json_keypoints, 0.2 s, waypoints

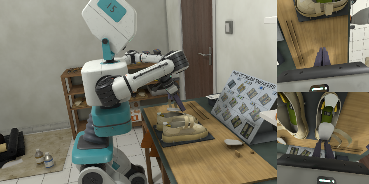R 445 80 127, 42 1 -91, -3 100 0, 14. L 427 288 127, 0 0 -100, -100 -2 0, 2. Base. Camera 83 -1161 635, 9 95 -29, 99 -12 -10
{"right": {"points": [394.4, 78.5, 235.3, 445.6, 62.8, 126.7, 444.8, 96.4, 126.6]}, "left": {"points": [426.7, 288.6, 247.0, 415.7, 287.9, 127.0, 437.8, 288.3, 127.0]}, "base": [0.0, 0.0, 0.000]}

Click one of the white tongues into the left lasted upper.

{"right": {"points": [415.5, 80.5, 223.9, 461.2, 66.9, 113.0, 461.1, 93.4, 112.9]}, "left": {"points": [427.6, 287.6, 246.4, 414.4, 287.3, 126.4, 440.4, 287.4, 126.4]}, "base": [-0.1, 0.0, 0.000]}
